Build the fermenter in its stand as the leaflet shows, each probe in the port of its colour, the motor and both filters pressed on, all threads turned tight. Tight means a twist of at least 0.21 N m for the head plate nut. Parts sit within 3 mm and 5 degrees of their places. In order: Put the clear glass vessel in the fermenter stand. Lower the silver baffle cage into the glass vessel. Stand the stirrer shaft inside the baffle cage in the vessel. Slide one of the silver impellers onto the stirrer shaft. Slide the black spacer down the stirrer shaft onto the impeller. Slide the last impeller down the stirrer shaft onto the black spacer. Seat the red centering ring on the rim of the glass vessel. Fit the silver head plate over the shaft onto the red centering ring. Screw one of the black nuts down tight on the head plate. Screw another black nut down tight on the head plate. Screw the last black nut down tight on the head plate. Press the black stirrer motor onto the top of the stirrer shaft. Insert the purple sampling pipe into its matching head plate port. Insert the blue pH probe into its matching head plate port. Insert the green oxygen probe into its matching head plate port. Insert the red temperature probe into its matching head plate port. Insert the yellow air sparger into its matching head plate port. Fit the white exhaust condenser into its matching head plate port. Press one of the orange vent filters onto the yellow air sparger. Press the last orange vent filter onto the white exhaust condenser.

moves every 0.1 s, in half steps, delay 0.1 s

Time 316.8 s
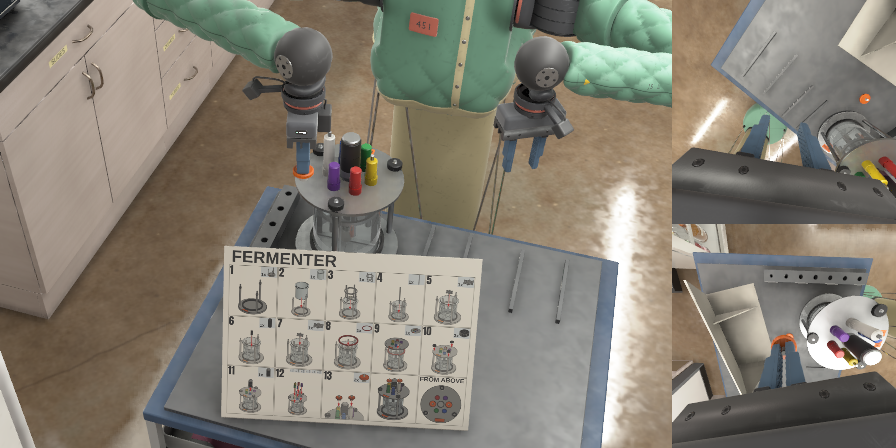C543 R489739544500600499504501600007e405695639 L584754562500600500402500479040e708719579

R573490584e511486493
R573490584e516482490
R573490584e516482490
R573494582e519488485
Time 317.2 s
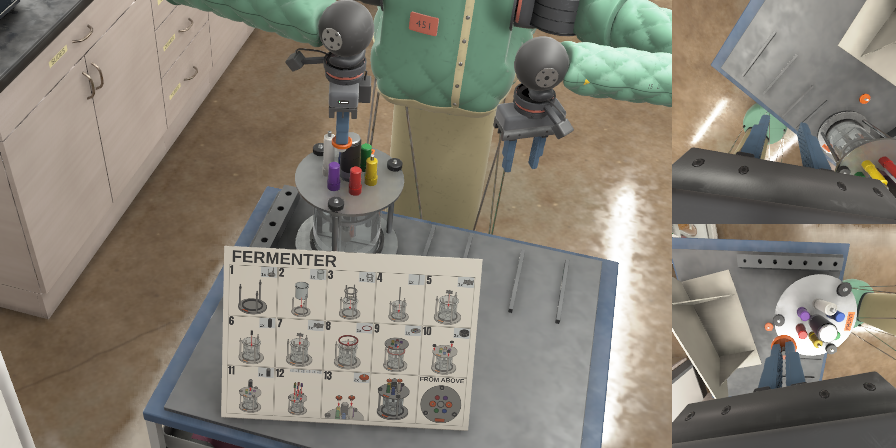C543 R508737565500600499504501600007e407689640 L584754562500600500402500479040e707719579

R561514569
R545540554
R525556533
R507554511
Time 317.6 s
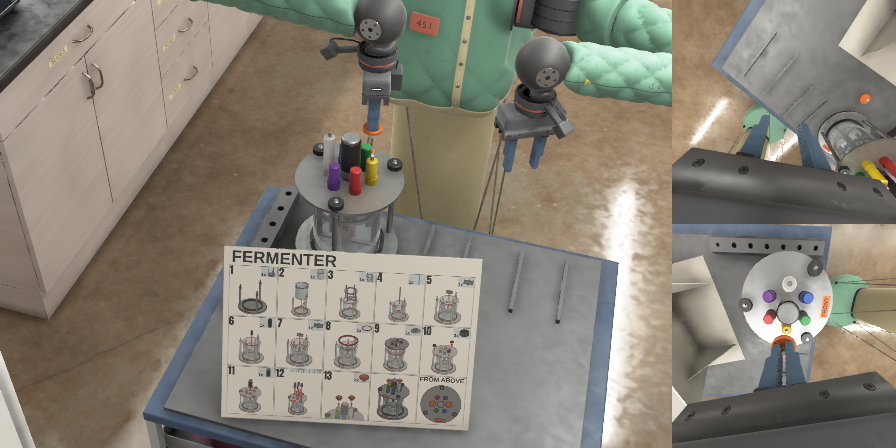C543 R518743576500600499504501600007e408689638 L585754562500600500402500479040e707719579

R499538504
R499522504
R499510504
R499504504
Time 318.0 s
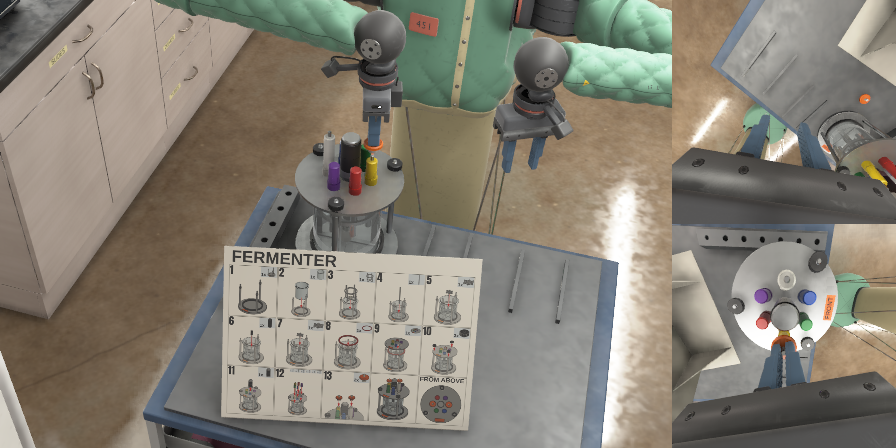C543 R519751576500600500504500600007e408694637 L584754562500600500402500479040e707719579

hold
hold
hold
hold
R499498502
